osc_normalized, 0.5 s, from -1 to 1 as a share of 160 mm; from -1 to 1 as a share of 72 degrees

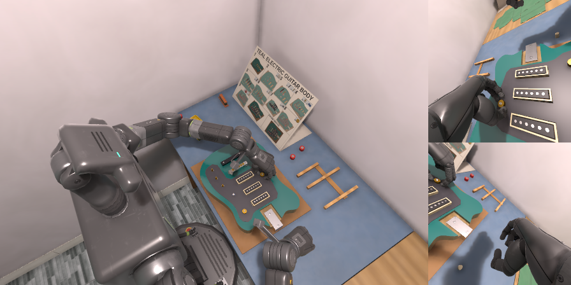R 378 -247 957, 0 0 -100, 100 8 0, 12, tips 18 28 106, 17 66 107, 7 44 74, -10 40 66, -21 39 60. L 468 34 888, 0 0 -100, -56 83 0, 19, tips 15 -31 123, 24 -66 125, 6 -63 124, -10 -40 65, -21 -39 58. Base. Camera 126 -319 1890, 21 50 -84, 86 -51 -9

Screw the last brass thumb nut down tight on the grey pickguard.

[0.000, 0.000, 0.000, 0.000, 0.000, 0.000, 0.75, 0.000, 0.000, 0.000, 0.000, 0.000, 0.000, 0.000, 0.000, 0.000, 0.000, 0.000, 0.000, 0.000, 0.000, 0.000, -0.002, 0.004, 0.008, -0.003, 0.000, 0.112, 1.00, 0.004, -0.031, -0.007, -0.004, 0.018, -0.003, 0.001, 0.028, -0.005, 0.000, 0.002, -0.023, 0.000, 0.003, -0.016, 0.000, 0.000, 0.000]
